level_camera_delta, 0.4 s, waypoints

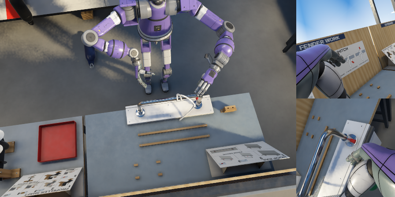R -38 1442 707, 84 34 -42, -52 71 -47, 96, tips 15 -12 123, 21 106 124, 4 106 125, -12 107 122. L 260 1277 569, -51 75 -42, 27 60 76, 96, tips 15 12 123, 21 -106 124, 4 -107 125, -13 -107 122. Base. Camera 1689, -3 93 37, 100 3 0

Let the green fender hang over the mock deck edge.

R500500500t500500500i500500501m500500500r500500500 L520490550499493510500t500500500m500500500r500501500 B500500500
